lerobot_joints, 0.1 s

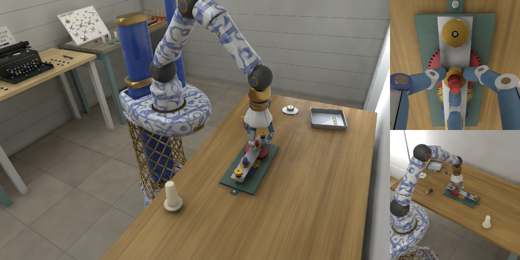R joints -10 31 -2 101 1 48 16, 523 73 902, 0 0 -100, 99 -14 0, 27, tips 0 -22 146, 18 11 145, -19 11 146. Torso joints 516. Base. Camera 1027 -524 1504, -68 46 -57, 60 79 -8
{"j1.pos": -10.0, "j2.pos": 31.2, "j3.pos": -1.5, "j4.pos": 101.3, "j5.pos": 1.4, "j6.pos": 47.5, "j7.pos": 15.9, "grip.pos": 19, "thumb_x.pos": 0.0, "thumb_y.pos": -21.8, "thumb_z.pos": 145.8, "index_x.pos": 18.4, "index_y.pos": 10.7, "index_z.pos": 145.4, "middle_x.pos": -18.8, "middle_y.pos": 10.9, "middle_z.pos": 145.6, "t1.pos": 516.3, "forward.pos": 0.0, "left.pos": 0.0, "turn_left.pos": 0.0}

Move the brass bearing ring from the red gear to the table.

{"j1.pos": -10.0, "j2.pos": 30.1, "j3.pos": -1.6, "j4.pos": 100.8, "j5.pos": 1.4, "j6.pos": 49.1, "j7.pos": 16.0, "grip.pos": 8, "thumb_x.pos": 0.0, "thumb_y.pos": -19.5, "thumb_z.pos": 145.0, "index_x.pos": 14.0, "index_y.pos": 8.1, "index_z.pos": 143.9, "middle_x.pos": -14.3, "middle_y.pos": 8.2, "middle_z.pos": 144.1, "t1.pos": 516.4, "forward.pos": -0.1, "left.pos": 0.1, "turn_left.pos": 0.0}
